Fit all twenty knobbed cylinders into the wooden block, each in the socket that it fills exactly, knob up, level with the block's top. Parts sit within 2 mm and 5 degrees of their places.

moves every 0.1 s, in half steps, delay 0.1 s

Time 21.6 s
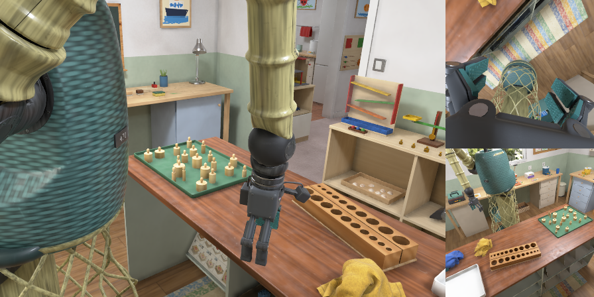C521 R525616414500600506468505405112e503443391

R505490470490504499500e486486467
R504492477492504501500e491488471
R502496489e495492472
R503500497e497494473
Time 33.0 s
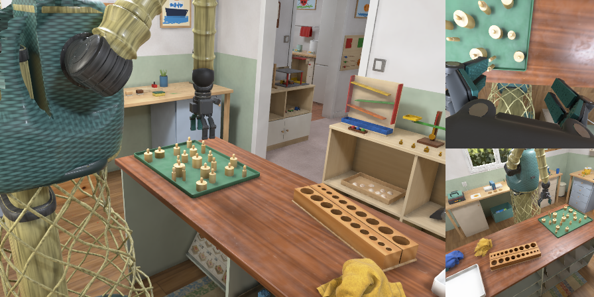C521 R483621599500600500543500410112e483448568

R502546504e477530502
R503544503e477528499
R502546501e479530500
R502546501e480530499
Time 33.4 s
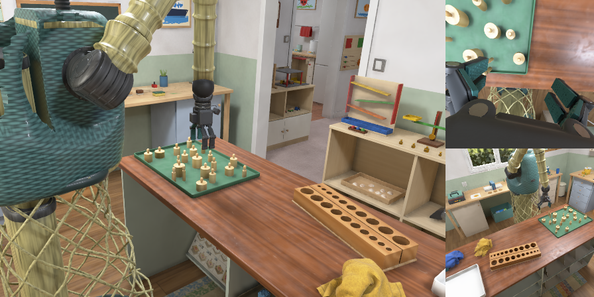C521 R483631599500600500543500410112e482458569

R500546503e480530501
R500544503e480528501
R502540501e479526500
R502540501e480526499
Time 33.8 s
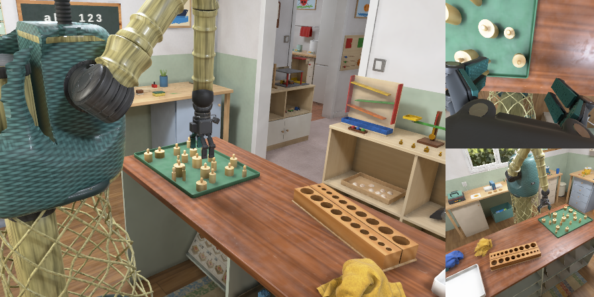C521 R483640599500600500543500410112e482467569

R503542503e480526499
R503542503e480528499
R502536501e480524493
R500526503e481514486
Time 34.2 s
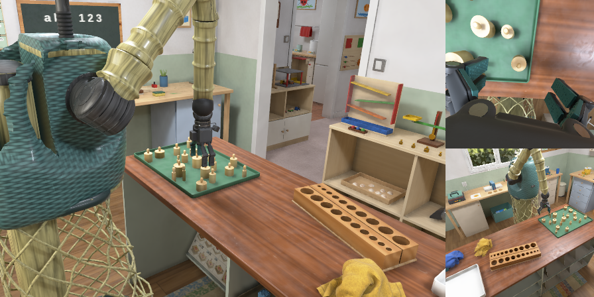C521 R483649599500600500543500410112e482476569

hold
R502504501
hold
hold
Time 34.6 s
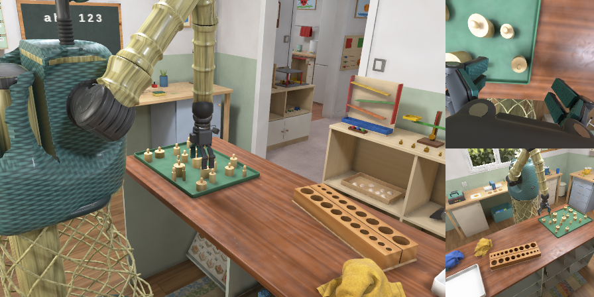C521 R483651599500600500543500410112e482479567

hold
R502514504500500500460
R502524504500500500460
R502534507500500500460
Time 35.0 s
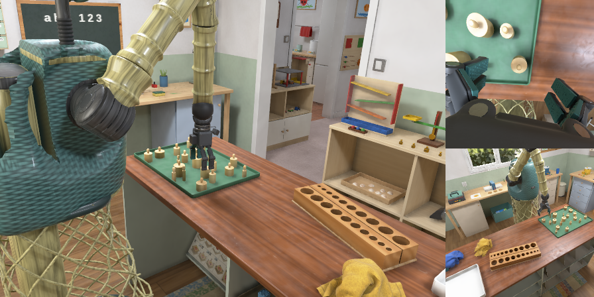C521 R483653600500600500543500410100e482481569

R502536507500500500460
R502530504500500500460
R502520504500502500464
R500512503
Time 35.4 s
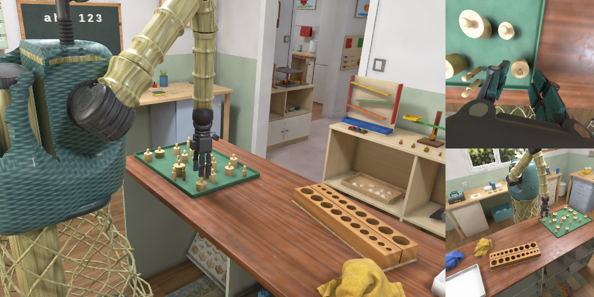C521 R483659601500600500543500410036e482485574

hold
hold
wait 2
R503504503
R504504501
